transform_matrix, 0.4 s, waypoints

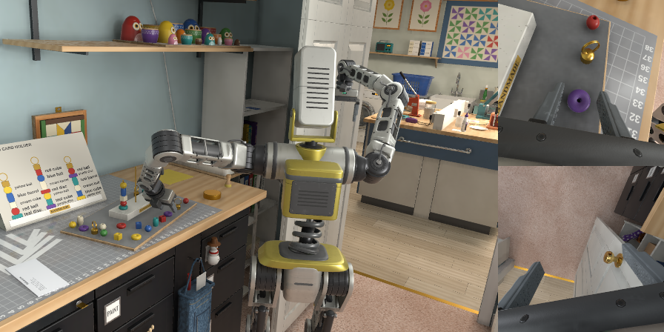R 471 -172 394, 0 0 -100, 0 100 0, 110. L 204 500 42, 63 -22 -74, -33 -94 0, 47. Base. Camera -1425 215 719, 96 -1 -29, 1 -100 7
right matrix: -1.000 0.001 0.000 0.471 0.001 1.000 0.001 -0.172 0.000 0.001 -1.000 0.394; gripper: 0.110
left matrix: 0.699 -0.335 0.632 0.204 -0.249 -0.942 -0.224 0.500 0.670 -0.001 -0.742 0.042; gripper: 0.047
base: 0.000 0.000 0.000

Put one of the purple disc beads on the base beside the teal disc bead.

right matrix: -1.000 0.001 0.000 0.471 0.001 1.000 0.000 -0.173 0.000 0.000 -1.000 0.393
left matrix: 0.699 -0.340 0.629 0.204 -0.254 -0.940 -0.226 0.500 0.669 -0.002 -0.744 0.027
